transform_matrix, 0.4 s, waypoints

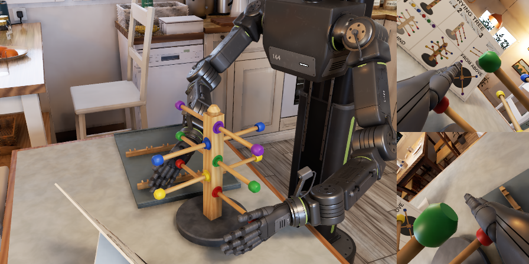R 648 133 92, 37 88 -29, 70 -47 -54, 25, tips 47 87 62, 22 120 81, 4 129 86, -14 122 82, -34 103 71. L 647 330 106, 47 -88 -7, -87 -47 13, 25, tips 47 -87 62, 23 -121 81, 3 -129 86, -15 -122 82, -33 -103 71. Base. Camera 1090 821 611, -53 -73 -44, -81 59 0
right matrix: 0.614 0.697 0.372 0.648 0.000 -0.471 0.882 0.133 0.790 -0.541 -0.289 0.092; gripper: 0.025; thumb: 0.047 0.087 0.062; index: 0.022 0.120 0.081; middle: 0.004 0.129 0.086; ring: -0.014 0.122 0.082; little: -0.034 0.103 0.071
left matrix: 0.143 -0.872 0.468 0.647 0.000 -0.473 -0.881 0.330 0.990 0.126 -0.068 0.106; gripper: 0.025; thumb: 0.047 -0.087 0.062; index: 0.023 -0.121 0.081; middle: 0.003 -0.129 0.086; ring: -0.015 -0.122 0.082; little: -0.033 -0.103 0.071
base: 0.000 0.000 0.000

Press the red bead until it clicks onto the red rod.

right matrix: 0.612 0.698 0.372 0.647 0.011 -0.478 0.879 0.146 0.790 -0.534 -0.300 0.093; thumb: 0.046 0.087 0.062
left matrix: 0.141 -0.876 0.461 0.649 0.012 -0.464 -0.886 0.316 0.990 0.131 -0.055 0.103; thumb: 0.047 -0.087 0.063; ring: -0.014 -0.121 0.082
